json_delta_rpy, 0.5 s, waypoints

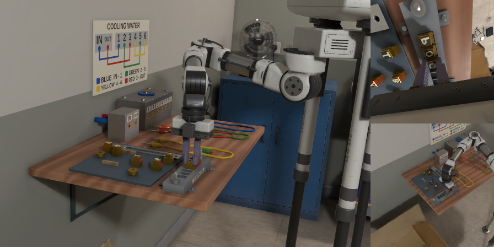R 600 112 49, -1 0 -100, -87 49 1, 17. Base. Camera 847 1292 470, -18 -95 -25, -98 17 6

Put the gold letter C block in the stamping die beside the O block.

{"arm": {"position": {"x": 0.0, "y": 0.0, "z": -1.7}, "grip": 0.27}, "base": {"forward": -0.1, "left": 0.0, "turn_left": 0.0}}
